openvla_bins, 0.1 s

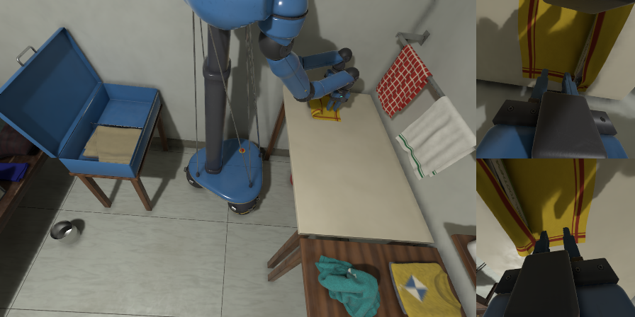R 541 -293 1370, -12 57 81, 99 10 8, 30. L 542 -418 1434, -10 57 81, -99 -9 -6, 30. Base. Camera 1215, 10 -58 -81

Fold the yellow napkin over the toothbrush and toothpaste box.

128 128 128 128 129 128 82 128 128 128 128 128 128 82 128 128 128
